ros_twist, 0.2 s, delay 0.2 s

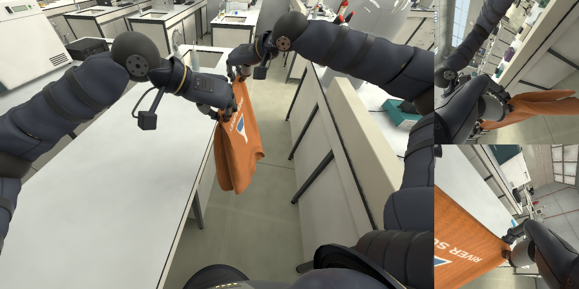R 625 -226 408, 41 -18 -90, 66 73 15, 0, tips 11 38 123, 25 51 124, 10 56 128, -13 47 122, -27 49 109. L 445 -118 407, 34 -30 -89, 37 91 -17, 1, tips 16 -38 125, 20 -56 127, 6 -53 127, -13 -47 122, -28 -49 109. Base. Head -15 48. Camera 123 -19 674, 65 -17 -74, -26 -97 0

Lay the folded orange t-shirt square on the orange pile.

right_twist: {linear: {x: -0.013, y: 0.002, z: 0.006}, angular: {x: 0.00, y: 0.00, z: 0.00}}
right_gripper: {position: 0.000}
right_thumb: {thumb_x: 0.000, thumb_y: 0.000, thumb_z: 0.000}
right_index: {index_x: 0.000, index_y: 0.000, index_z: 0.000}
right_middle: {middle_x: 0.000, middle_y: 0.000, middle_z: 0.000}
right_ring: {ring_x: 0.000, ring_y: 0.000, ring_z: 0.000}
right_little: {little_x: 0.000, little_y: 0.000, little_z: 0.000}
left_twist: {linear: {x: -0.013, y: 0.003, z: 0.002}, angular: {x: 0.00, y: 0.00, z: 0.00}}
left_gripper: {position: 0.000}
left_thumb: {thumb_x: 0.000, thumb_y: 0.000, thumb_z: 0.000}
left_index: {index_x: 0.000, index_y: 0.000, index_z: 0.000}
left_middle: {middle_x: 0.000, middle_y: 0.000, middle_z: 0.000}
left_ring: {ring_x: 0.000, ring_y: 0.000, ring_z: 0.000}
left_little: {little_x: 0.000, little_y: 0.000, little_z: 0.000}
cmd_vel: {linear: {x: 0.000, y: 0.000}, angular: {z: 0.39}}
head: {pan: 0.00, tilt: 0.00}
